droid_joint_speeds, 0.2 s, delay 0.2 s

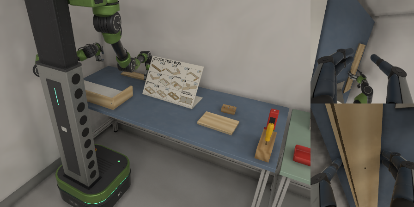R joints -11 26 62 -9 -49 -165, 681 -116 16, -1 0 -100, -100 0 1, 97, tips 0 -58 146, 12 55 146, -12 56 146. L joints -49 -28 141 -78 -73 -115, 402 151 254, 67 25 -70, 65 24 72, 39, tips 0 29 145, 12 -28 147, -12 -28 147. Torso joints 627. Base. Camera -986 -1157 905, 74 44 -50, 51 -86 -1

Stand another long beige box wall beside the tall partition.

[0.00, 0.00, 0.00, 0.00, 0.00, 0.00, 0.34, 0.000, 0.010, 0.000, 0.000, -0.017, 0.000, 0.000, -0.014, -0.001, 0.00, 0.00, 0.00, 0.00, 0.00, 0.00, 0.69, 0.000, 0.000, 0.000, 0.000, 0.000, 0.000, 0.000, 0.000, 0.000, 0.000, 0.000, 0.000, 0.00]
